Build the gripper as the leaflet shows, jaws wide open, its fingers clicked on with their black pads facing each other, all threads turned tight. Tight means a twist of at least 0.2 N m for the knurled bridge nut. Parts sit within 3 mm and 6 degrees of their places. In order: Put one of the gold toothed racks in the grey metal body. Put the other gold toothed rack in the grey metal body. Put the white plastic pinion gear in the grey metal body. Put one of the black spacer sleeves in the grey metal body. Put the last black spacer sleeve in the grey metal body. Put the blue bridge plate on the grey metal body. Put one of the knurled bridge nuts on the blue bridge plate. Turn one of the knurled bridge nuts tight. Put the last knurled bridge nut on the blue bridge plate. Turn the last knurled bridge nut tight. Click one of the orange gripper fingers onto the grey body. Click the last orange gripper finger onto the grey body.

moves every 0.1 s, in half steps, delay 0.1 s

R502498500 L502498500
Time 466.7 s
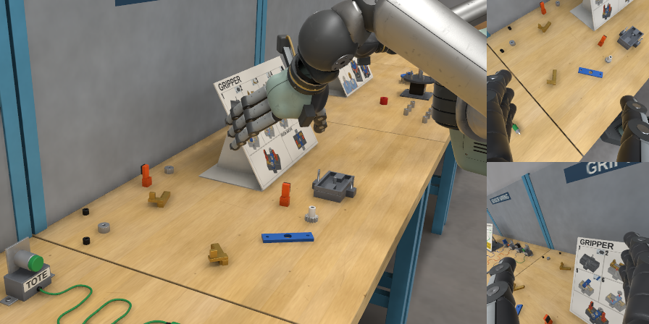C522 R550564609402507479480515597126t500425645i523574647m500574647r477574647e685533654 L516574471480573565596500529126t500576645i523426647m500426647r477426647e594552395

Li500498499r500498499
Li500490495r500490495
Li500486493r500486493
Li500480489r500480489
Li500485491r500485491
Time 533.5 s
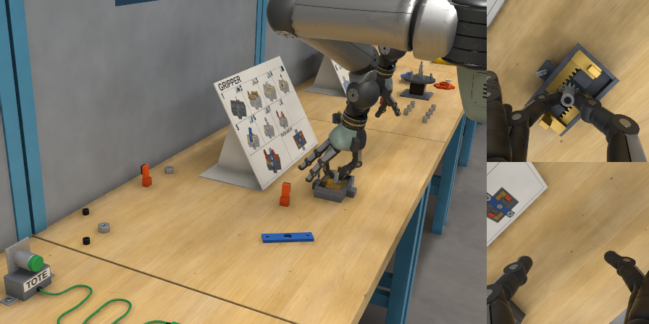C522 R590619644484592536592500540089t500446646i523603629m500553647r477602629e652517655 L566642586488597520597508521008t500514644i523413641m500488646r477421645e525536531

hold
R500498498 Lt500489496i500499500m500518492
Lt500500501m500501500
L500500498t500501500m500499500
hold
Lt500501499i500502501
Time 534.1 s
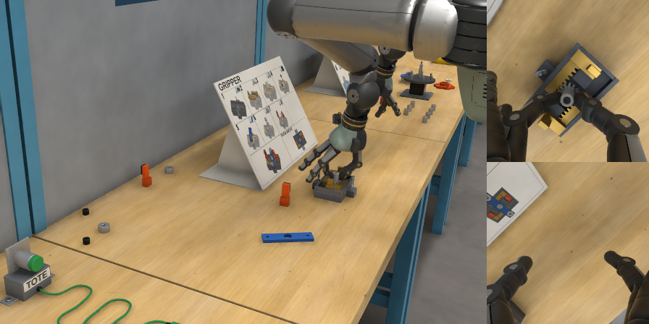C522 R590619644484592536592500540089t500446646i523603629m500553647r477602629e652517655 L566642586488597520597508521012t500516644i523413641m500486646r477421645e525536531

Lm500500499
Lt500505500i500501501m500496500r500498499
Lt500508501i500492495m500492500r500488493
Lt500510501i500488492r500484491
Lt500510501i500489492m500496500r500484490
Lt500509501i500492494r500488491
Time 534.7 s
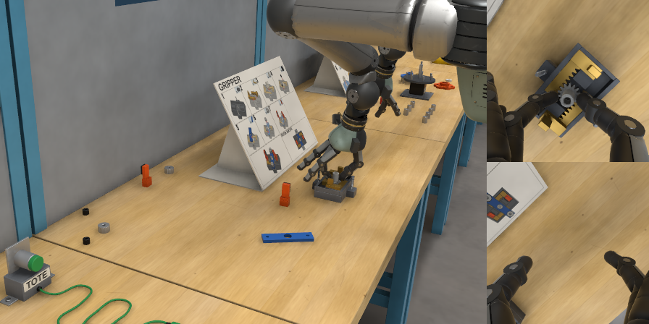C522 R590619644484592536592500540089t500446646i523603629m500553647r477602629e652517655 L566642586488597520597508521025t500522644i523406636m500479646r477409638e525536531

Li500493494r500492493
Li500496496r500494495
L502500496t500504501i500496497
Lt500504502i500497497
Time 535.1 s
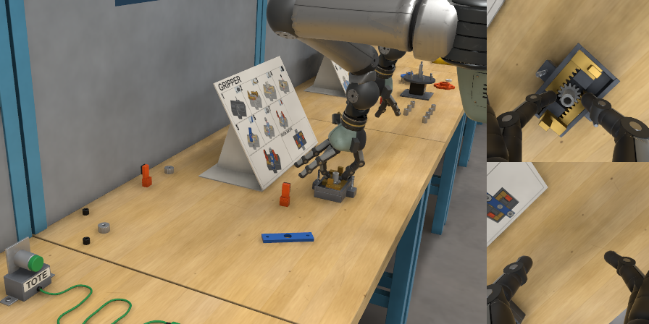C522 R590619644484592536592500540089t500446646i523603629m500553647r477602629e652517655 L566642586488597520597508521030t500526644i523400631m500478646r477400631e525536531

Lt500503502
L502496498i500499499
L502488498t500502501
L500466498t500500501
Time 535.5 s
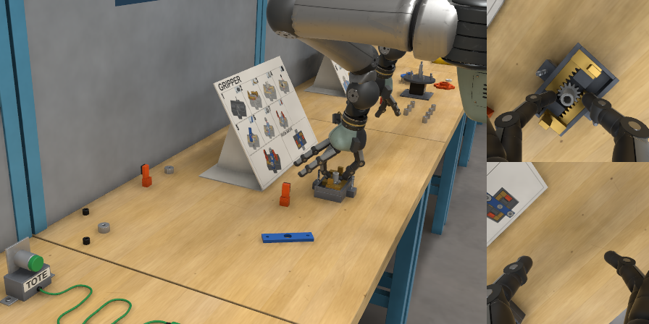C522 R590619644484592536592500540089t500446646i523603629m500553647r477602629e652517655 L566642586488597520597508521031t500528645i523397629m500478646r477398629e525535531

L500440498t500496499
L483430479500490500500t500495499
L453440447498474498500
L429460421496462498500
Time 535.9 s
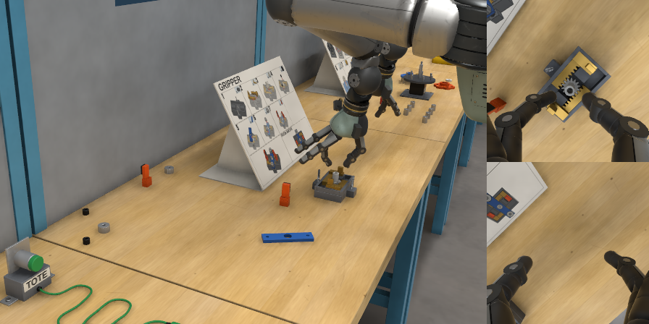C522 R590619644484592536592500540089t500446646i523603629m500553647r477602629e652517655 L563630583487597519596508526029t500525645i523398629m500478646r477398629e521526525

L416478408498454498500
L416490407498452500500t500499500e464486408
L414492406498452502500e474468410
L416492408498454502500e482464411
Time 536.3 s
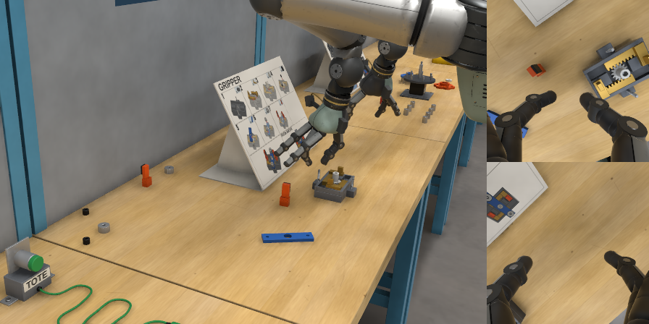C522 R590619644484592536592500540089t500446646i523603629m500553647r477602629e652517655 L547626567483598513585507552028t500524645i523398629m500478646r477398629e514524510

L416490408500454502500e484478401
L418492409500454504500
L414492406500452504500
L414492406502452506500
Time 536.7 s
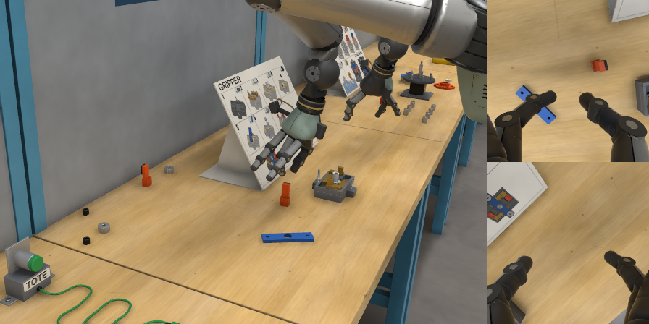C522 R590619644484592536592500540089t500446646i523603629m500553647r477602629e652517655 L529624547478597506562509578027t500523645i523398629m500478646r477398629e511519488

L418492409502454506500
L418492409501454508500
L416492408503454508500e516508409
L418492409503454508500e519510417
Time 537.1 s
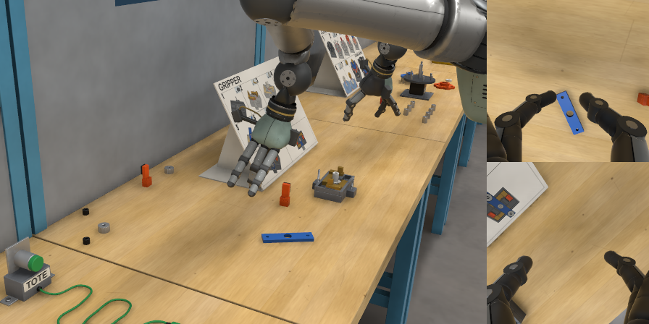C522 R590619644484592536592500540089t500446646i523603629m500553647r477602629e652517655 L507622525473596498526509596027t500523645i523398629m500478646r477398629e513521460

L416490408503454510500e523512425
L420492409503456510500e524522431
L416490408505454512500
L419492413505456512500
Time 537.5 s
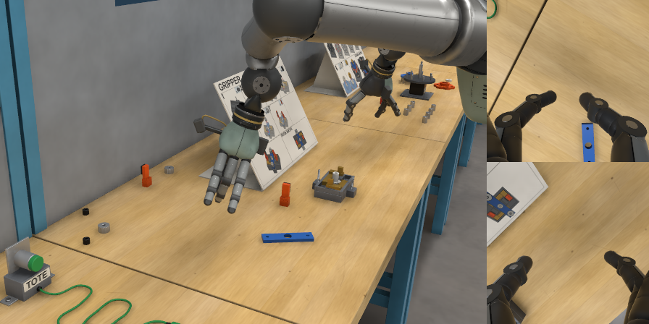C522 R590619644484592536592500540089t500446646i523603629m500553647r477602629e652517655 L488621505469595491492506599027t500523645i523398629m500478646r477398629e519526443

L421494415505456514500
L436500430503464512500
L461512455501478508500
L483514479502490504500
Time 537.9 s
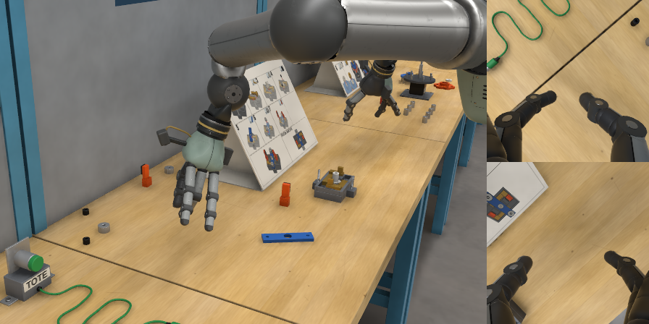C522 R590619644484592536592500540089t500446646i523603629m500553647r477602629e652517655 L473621490465593486465501594027t500523645i523398629m500478646r477398629e522529436

L497506492
hold
hold
hold
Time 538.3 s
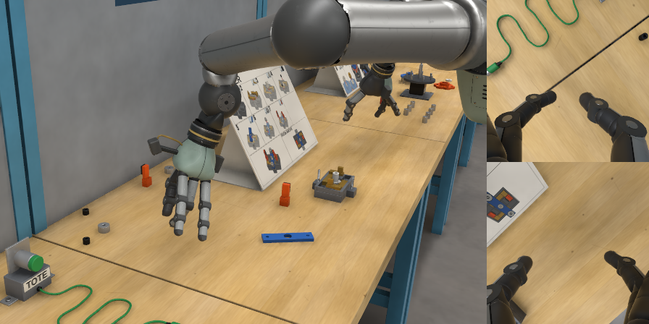C522 R590619644484592536592500540089t500446646i523603629m500553647r477602629e652517655 L470623487464592485461500592027t500523645i523398629m500478646r477398629e523530435

hold
L504498504
hold
L504496502
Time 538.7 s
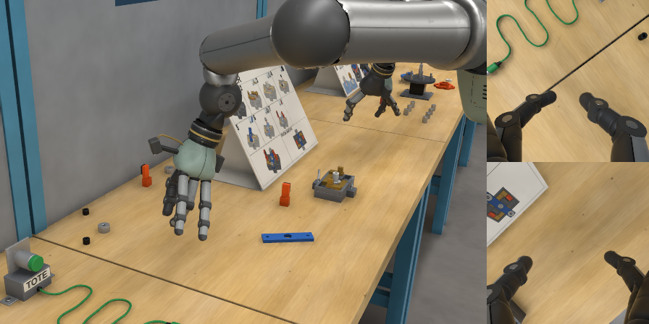C522 R590619644484592536592500540089t500446646i523603629m500553647r477602629e652517655 L471623487464592485461500592027t500523645i523398629m500478646r477398629e522530435

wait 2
L504498500
Lt500502501m500498501
Lt500515504m500485504
Lt500530505m500467504
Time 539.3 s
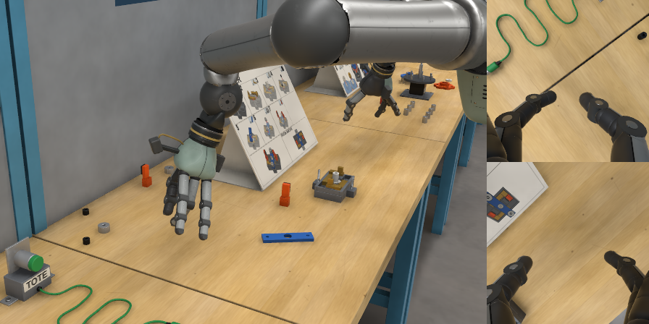C522 R590619644484592536592500540089t500446646i523603629m500553647r477602629e652517655 L471623487464592485461500592028t500524645i523398629m500478646r477398629e522530435

Lt500544501m500459501
Lt500540497m500462497
Lm500476495
hold
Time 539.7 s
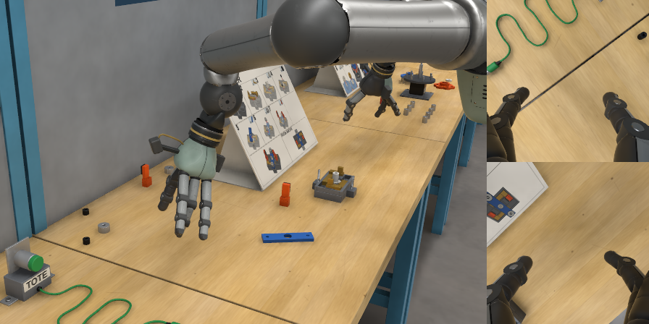C522 R590619644484592536592500540089t500446646i523603629m500553647r477602629e652517655 L471623487464592485461500592115t500566648i523398629m500433649r477398629e522530435

Lt500507497
hold
L502496500t500499499m500503500
L502494500t500495499m500507500
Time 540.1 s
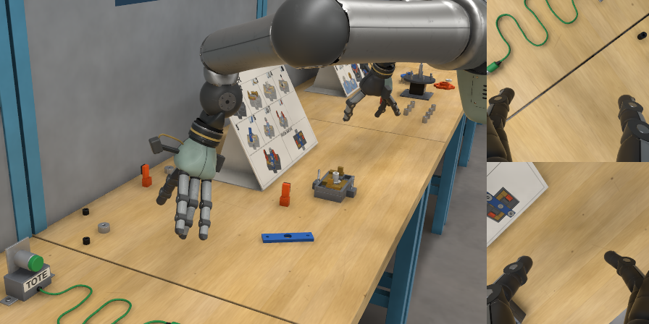C522 R590619644484592536592500540089t500446646i523603629m500553647r477602629e652517655 L471623487464592485461500592126t500574646i523398629m500426646r477398629e522530435

Lt500491499m500510500
Lt500490500m500511500
Lt500490500m500511500
Lt500492500m500511500
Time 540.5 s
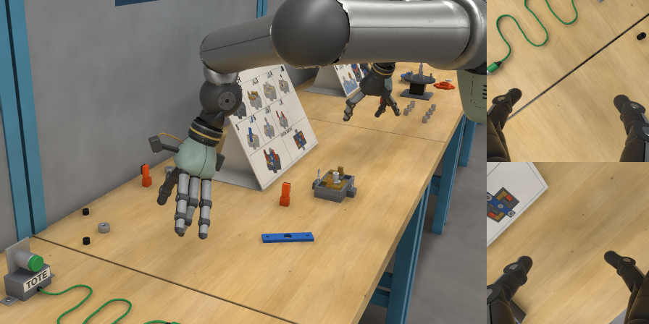C522 R590619644484592536592500540089t500446646i523603629m500553647r477602629e652517655 L471622487464592485461500592111t500566645i523398629m500437647r477398629e522530435

Lt500493500m500511500
Lt500494500m500511500 B500501497
Lt500494499m500511497 B499504487
Lt500493500m500511493 B498508472
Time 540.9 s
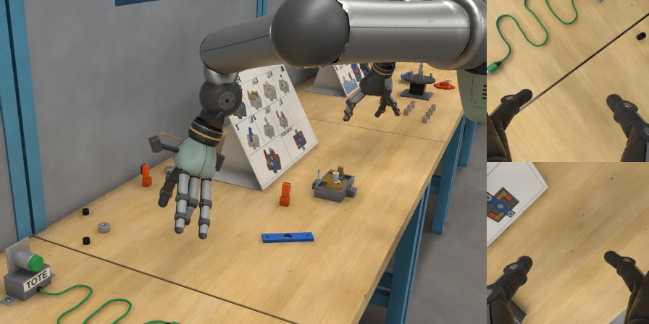C522 R590619644485592536592500540089t500446646i523603629m500553647r477602629e654517655 L470622488464592485461500592087t500557646i523398629m500452647r477398629e521530437

Lt500492500m500511489 B497513456
Lt500491499m500511487 B496517444
Lt500491496m500510491 B495520435
Lt500491492m500510495 B495521431
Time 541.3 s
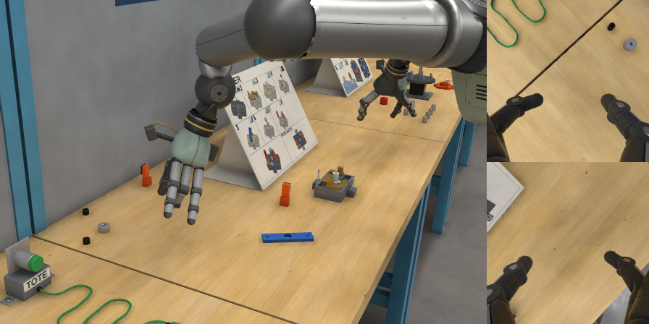C522 R606619645490592538597500526089t500446646i523603629m500553647r477602629e673517645 L465622508462592490475500597063t500548645i523398629m500467634r477398629e507530452

Lt500491489m500510498 B496519434
Lt500490487m500506499 B496518438
Lt500490490m500504499 B497514451
Lt500491494m500502500 B497510465
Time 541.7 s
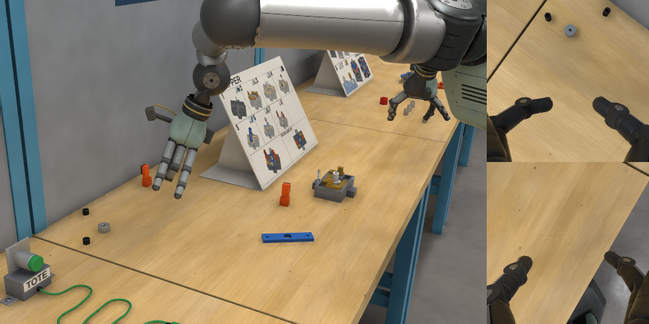C522 R627619643497592539600500507089t500446646i523603629m500553647r477602629e692517632 L463622536461592498494500600040t500535632i523398629m500477631r477398629e493529471

Lt500493498 B499505482
L504496498t500494500
hold
Lt500495500i500501501m500503499r500501501
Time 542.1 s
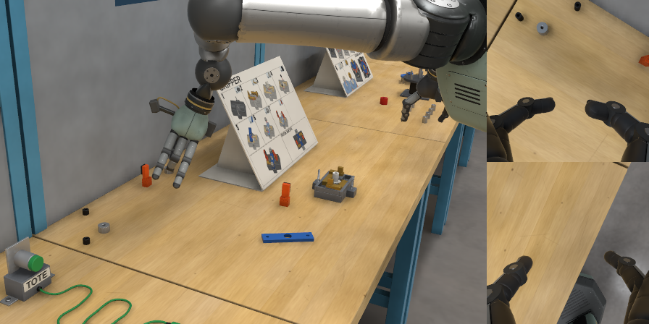C522 R633619642499592539600500502089t500446646i523603629m500553647r477602629e695517629 L464622543461592500499500600031t500528628i523398629m500478631r477398629e492529475

Lt500499500i500499500m500501500r500499500
Lm500501499
Lt500497499i500502501m500506498r500503502
Lt500499500i500501500m500499500r500501500
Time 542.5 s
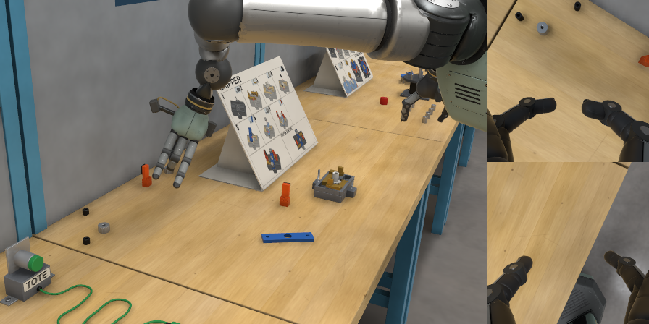C522 R633619642499592539600500502089t500446646i523603629m500553647r477602629e695517629 L464622543461592500498500600027t500525629i523397629m500480630r477397629e492529475

Li500498498r500498498
Li500496496r500496496
Li500496496m500498501
L491502489500496500500i500496496r500496496
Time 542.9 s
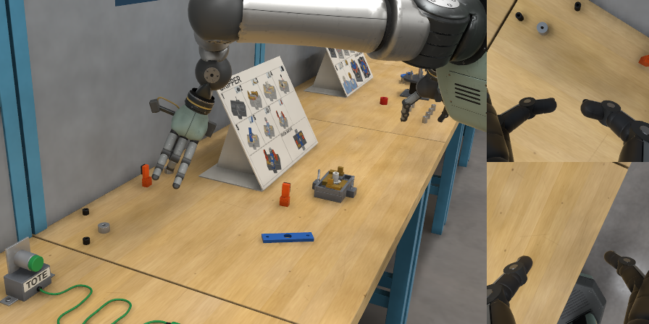C522 R633619642499592539600500503089t500446646i523603629m500553647r477602629e695517629 L464622543461592500498500600026t500523629i523401632m500480630r477401632e492529475

L470512472500492500500i500496496r500496496
L445524452498484500500i500496496r500496496
L422534433498478500500
L409540424498476502500
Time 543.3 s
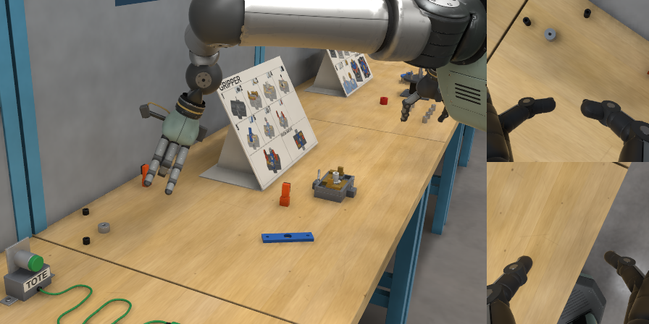C522 R633619642499592539600500503089t500446646i523603629m500553647r477602629e695517629 L455626536462592495490501599027t500524628i523401633m500479631r477402633e492532471

L407540422498474502500
L407538422496474502500i500496496r500496496
L412536428496476504500e497520518
L431536444498480504500
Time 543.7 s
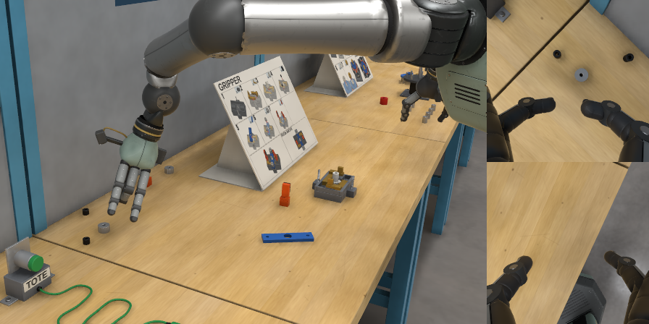C522 R633619642499592539600500503089t500446646i523603629m500553647r477602629e695517629 L436634521463592487473503596027t500524629i523402633m500479631r477402633e492534471

L462532468500488504500i500496496
L483520485r500496496
L496506494
L502498498i500496496
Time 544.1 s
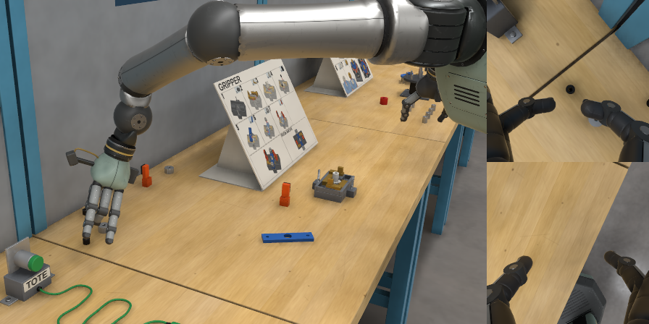C522 R633619642499592539600500503089t500446646i523603629m500553647r477602629e695518629 L425642513463591483464503593027t500524629i523402633m500479631r477402633e492538475

hold
Lr500496496
L498502500i500494494
L492512499
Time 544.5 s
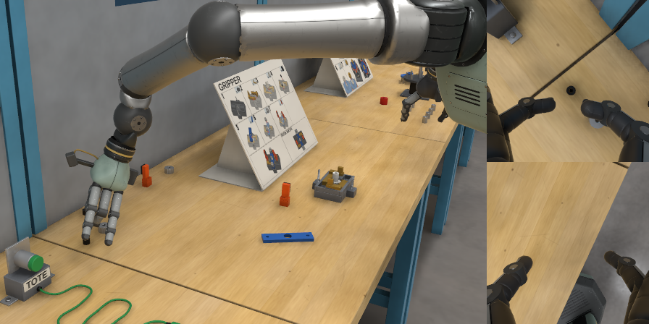C522 R633619642499592539600500503089t500446646i523603629m500553647r477602629e695518629 L425642513463591483464503593027t500524629i523402633m500479631r477402633e492538475

L488522497
L490534495i500496496r500496496
L494536496
L498534498500500500500
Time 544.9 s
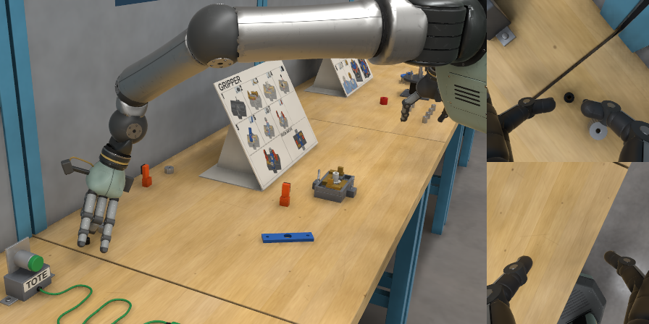C522 R633619642499592539600500503089t500446646i523603629m500553647r477602629e695518629 L423648512463591483464503593027t500524629i523401632m500479631r477403634e491541480

L500526498e501520516
L502518498r500496497
L502510496i500496496
hold
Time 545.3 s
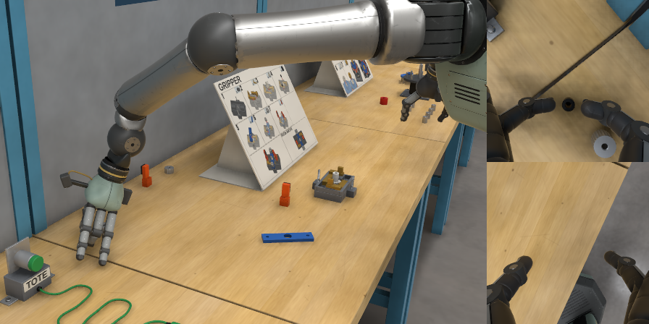C522 R633619642499592539600500503089t500446646i523603629m500553647r477602629e695517629 L422654512463591482464503593027t500524629i523402633m500479631r477402633e491544482

Lr500497497
hold
Lr500496496
L502500498t500496500m500504500r500497497
L502502498t500495500m500505500
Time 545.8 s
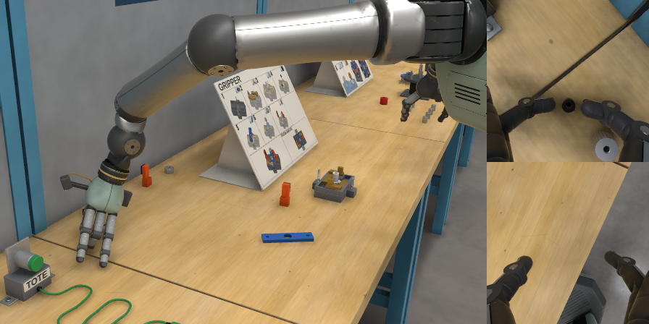C522 R633619642499592539600500503089t500446646i523603629m500553647r477602629e695517629 L422654512463591482464503593027t500524629i523402633m500479631r477400631e491544482

L502502498m500505500r500498498
Lt500496500m500505500
L504502498502500502500m500505500
Lt500497500m500505500
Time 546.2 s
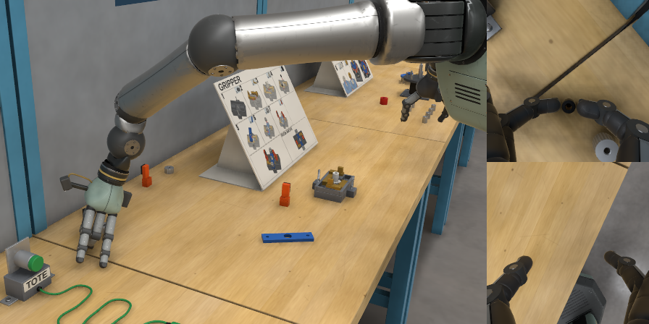C522 R633619642499592539600500503089t500446646i523603629m500553647r477602629e695517629 L422655512463591482463504593015t500518629i523402633m500486631r477399631e491544483

Lt500497500m500505500
L502500498t500496500m500505500
Lt500500499i500496496m500503498
Lt500497498i500498498m500506496r500501501
L502498498t500495496i500502501m500510493r500504504
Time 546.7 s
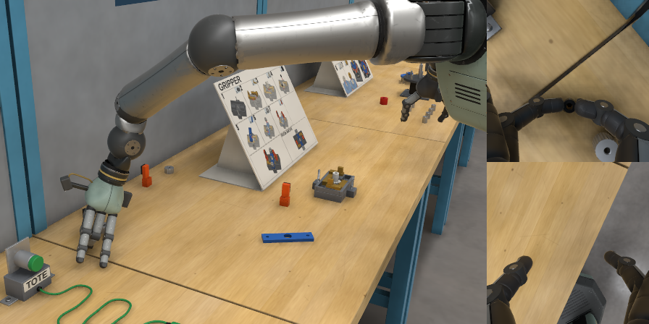C522 R633619642499592539600500503089t500446646i523603629m500553647r477602629e695517629 L422655512463591482463504593010t500517629i523402633m500489631r477399631e491544483

L504492498i500504503r500508506
L504478498t500493497i500505503m500511495r500508506
L502458500i500503502m500510495
L523444511502504500500t500495498i500501501m500509496r500507505
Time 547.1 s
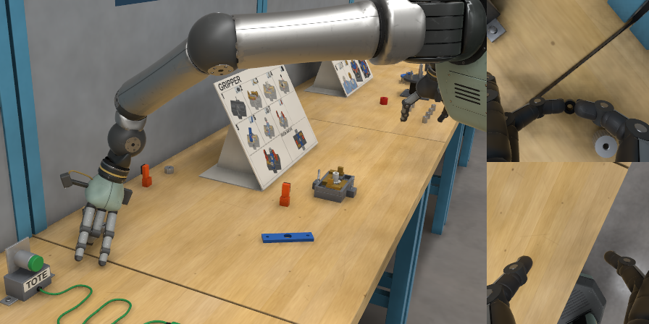C522 R633619642499592539600500503089t500446646i523603629m500553647r477602629e695517629 L422650512463591482463503593008t500516628i523412640m500490630r477406636e491542479

L558440534500510498500t500497499i500499499m500505498r500507504
L589450552500514498500r500507504
L602472561500518498500m500506497r500507504
L606488563500520498500t500495498m500508496r500507504
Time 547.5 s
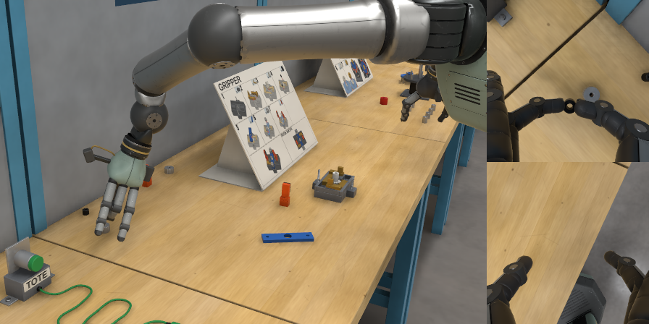C522 R633619642499592539600500502089t500446646i523603629m500553647r477602629e695517629 L438641521462592487473503596009t500516629i523415642m500489631r477414641e492538472

L608492565500520496500m500509495r500507504
L610490565500520496500i500496497m500508496r500506503e494494528
L608490565500518498500t500496498m500507496e493492544
L608488565500518498500t500497499m500505497
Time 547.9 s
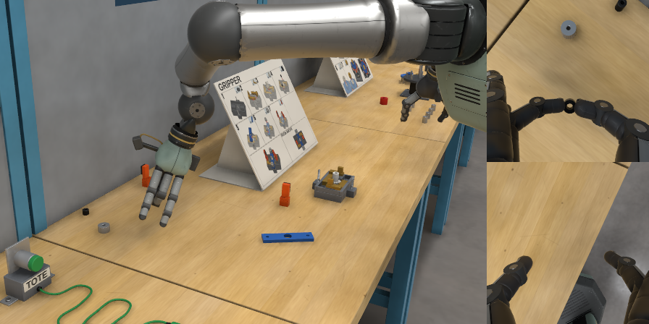C522 R633619642499592539600500503089t500446646i523603629m500553647r477602629e695517629 L458639534462592492486503599009t500516629i523416643m500490631r477421645e492538474

L610490565500520498500
L608490565500520498500i500494496r500499499
L608490565500518498500r500498499
Re498500500 L608490565500520500500i500493496r500497498e502482596
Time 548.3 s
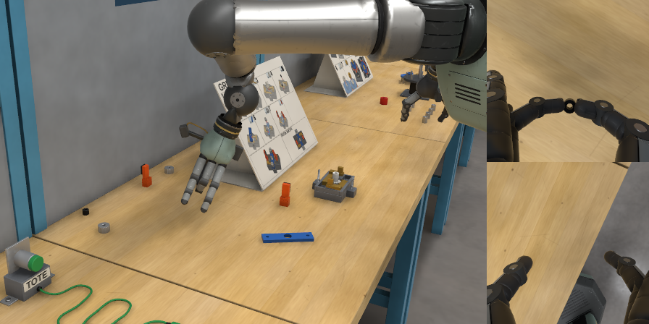C522 R633619642499592539600500503089t500446646i523603629m500553647r477602629e695517629 L485637550462592498502503600009t500516629i523415643m500489631r477421645e490537490

L610488567502520500500e511466613
L606486565500518500500r500498499e521462618
L608488565500520500500e532460626
L606488565500520500500e544462627
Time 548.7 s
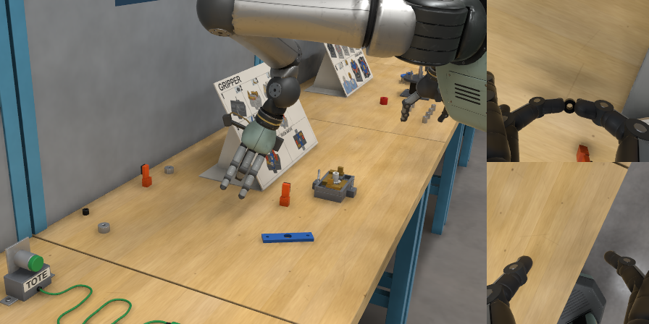C522 R633619642499592539600500503089t500446646i523603629m500553647r477602629e695517629 L505635562462592504515502599009t500516629i523410639m500489631r477419643e492532509

L606488563500518502500e558466628
L606488563502518502500e572468625
L608490565500520502500e579468615
L606488565500520500500e588474604
